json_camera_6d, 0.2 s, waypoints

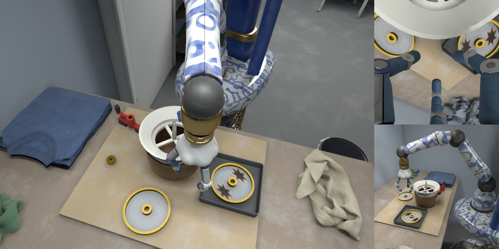R 18 117 613, -3 65 76, 99 12 -6, 59, tips 0 -37 147, 33 19 147, -33 19 147. Base. Camera 1507, 4 -65 -76
{"arm": {"position": [0.018, 0.117, 0.613], "rotation": [0.127, -0.754, 0.645, 0.991, 0.118, -0.057], "gripper": 0.059, "thumb": [0.000, -0.037, 0.147], "index": [0.033, 0.019, 0.147], "middle": [-0.033, 0.019, 0.147]}, "base": [0.000, 0.000, 0.000]}

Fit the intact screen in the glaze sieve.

{"arm": {"position": [-0.037, 0.134, 0.602], "rotation": [0.128, -0.752, 0.647, 0.991, 0.122, -0.055], "gripper": 0.059, "thumb": [0.000, -0.038, 0.147], "index": [0.033, 0.019, 0.147], "middle": [-0.033, 0.019, 0.147]}, "base": [0.000, 0.000, 0.000]}
